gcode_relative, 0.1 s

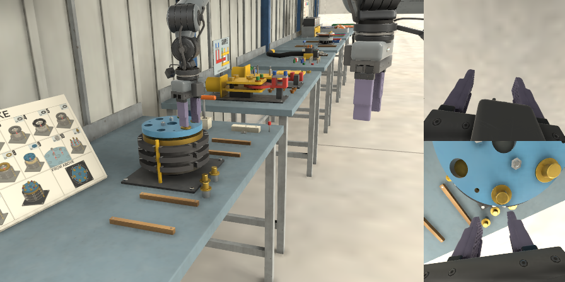R 488 -415 203, 0 0 -100, -100 0 0, 42. L 600 129 332, 0 0 -100, -100 -9 0, 64. Base. Camera 1340 369 523, -73 -60 -32, -63 78 -3

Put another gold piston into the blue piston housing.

T1 G91 G1 X6.7 Y12.6 Z-18.0
